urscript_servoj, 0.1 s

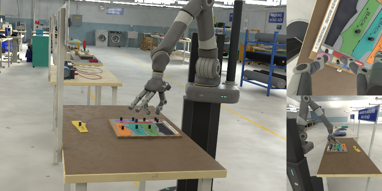R joints 27 14 -22 135 2 33 -16, 321 -289 77, 5 -6 -100, 64 -77 8, 36, tips 0 -31 176, 30 123 159, 0 29 178, -30 122 160. Torso joints 747. Base. Camera 2287 -248 524, -98 -5 -19, -6 100 6
servoj([0.4793, 0.2387, -0.3795, 2.3490, 0.0310, 0.5802, -0.2719])
rq_move(194)
set_thumb([0.000, -0.031, 0.176])
set_index([0.030, 0.123, 0.159])
set_middle([0.000, 0.029, 0.178])
set_ring([-0.030, 0.122, 0.160])
set_torso([0.747])
set_base([0.000, 0.000, 0.0000])

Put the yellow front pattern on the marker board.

servoj([0.5246, 0.3402, -0.3926, 2.1859, 0.0510, 0.6716, -0.2759])
rq_move(193)
set_index([0.030, 0.124, 0.157])
set_ring([-0.030, 0.124, 0.157])
set_base([0.000, 0.000, -0.0003])
